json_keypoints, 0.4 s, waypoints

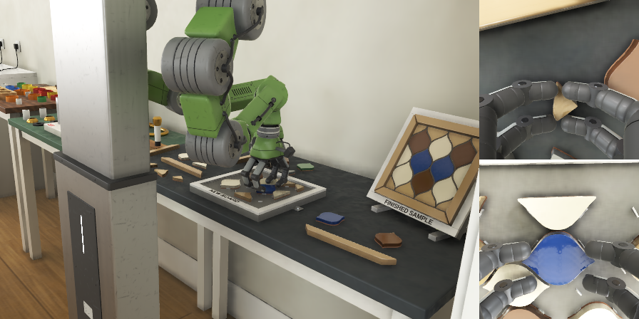R 302 -104 26, 0 1 -100, -100 -2 0, 46, tips 19 -32 131, 18 30 131, -18 30 131, -18 -30 131. L 510 88 5, 0 0 -100, 97 -24 0, 3, tips 18 10 132, 18 -9 131, -18 -10 132, -18 10 131. Base. Camera -559 -920 463, 65 70 -29, 74 -68 3
{"right": {"points": [301.8, -105.1, 146.1, 335.2, -103.5, 26.2, 269.2, -105.0, 25.9], "thumb": [18.7, -31.8, 130.6], "index": [18.4, 30.3, 130.8], "middle": [-18.4, 30.0, 130.9], "ring": [-18.4, -29.8, 130.8]}, "left": {"points": [509.8, 88.1, 125.2, 521.1, 85.7, 5.2, 498.8, 91.2, 5.2], "thumb": [18.3, 9.7, 131.5], "index": [18.4, -9.2, 131.4], "middle": [-18.4, -9.9, 131.7], "ring": [-18.4, 10.0, 131.5]}, "base": [0.0, 0.0, 0.000]}

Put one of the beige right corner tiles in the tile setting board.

{"right": {"points": [302.3, -105.5, 149.4, 336.4, -103.9, 29.5, 268.8, -105.5, 29.4], "thumb": [18.7, -32.4, 130.6], "index": [18.4, 31.3, 130.7], "middle": [-18.4, 31.0, 130.8], "ring": [-18.4, -33.8, 131.8]}, "left": {"points": [510.1, 87.7, 127.5, 519.8, 85.7, 7.5, 500.4, 90.5, 7.5], "thumb": [18.3, 5.7, 127.5], "index": [18.4, -2.2, 126.4], "middle": [-18.4, -1.9, 126.7], "ring": [-18.4, 2.0, 126.5]}, "base": [0.1, 0.0, 0.000]}
